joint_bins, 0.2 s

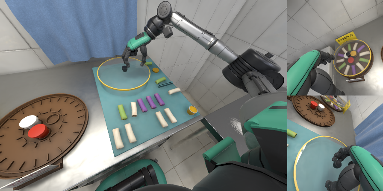R joints 94 57 -69 90 111 -76 -45, 560 -203 117, 0 1 -100, 25 97 1, 52, tips 15 13 124, 24 80 125, 6 80 125, -10 40 66, -21 39 60. L joints 120 109 -57 119 91 -102 27, 337 480 299, 0 0 -100, -94 -33 0, 96, tips 15 12 123, 21 -106 124, 4 -106 125, -13 -107 122, -28 -104 102. Torso joints 155. Base. Head -26 38. Camera 180 -38 387, 53 -34 -77, -43 -90 11

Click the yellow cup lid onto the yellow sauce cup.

127 134 128 101 136 116 97 138 128 128 128 128 128 128 128 128 128 128 128 128 128 128 128 128 128 129 128 128 127 128 255 128 128 128 128 128 128 128 128 128 128 128 128 128 128 128 127 128 128 128 128 128
